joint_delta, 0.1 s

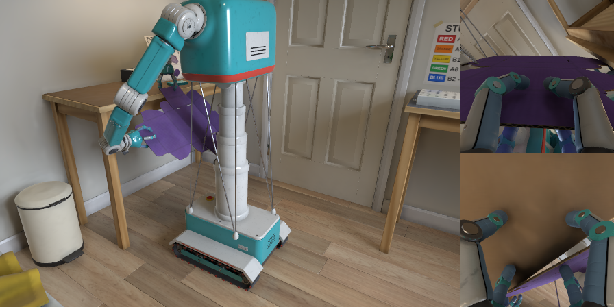R joints 98 30 -114 84 -75 52 68, 486 -111 814, 2 0 -100, -100 4 -2, 90, tips 0 -52 123, 50 0 123, 0 51 124, -50 0 123. L joints 21 33 -52 46 -33 81 -37, 324 196 655, -9 -99 -9, 99 -7 -14, 27, tips 0 19 123, 21 0 123, 0 -21 123, -21 0 123. Torso joints 426. Base. Camera -737 1162 1133, 50 -78 -38, -84 -54 0

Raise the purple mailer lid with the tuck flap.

R492491494491497501500499t500500500i502500500r501500500 L504494498494498505497491t500495500i495500500m500505500r505500500 B500500500
